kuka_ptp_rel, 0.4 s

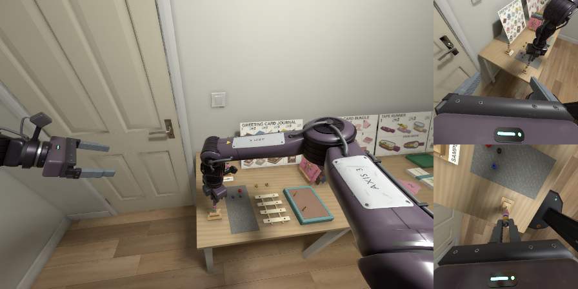R joints 95 17 -111 90 -70 5 47, 477 -48 151, 0 0 -100, -90 -43 0, 13. L joints 53 86 -33 110 -63 32 -115, 497 277 418, 39 -68 -62, -88 -47 -5, 110. Torso joints 809. Base. Camera 140 -10 732, 77 -11 -63, -14 -99 0

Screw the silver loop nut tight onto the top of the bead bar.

R: PTP_REL {A1 -2.40, A2 0.24, A3 0.65, A4 -0.83, A5 0.31, A6 -2.04, A7 44.57}
R: GRIP(0.0)
L: PTP_REL {A1 -0.90, A2 1.58, A3 -2.53, A4 0.95, A5 3.64, A6 -0.03, A7 -0.03}
SET_torso({t1 13.9})
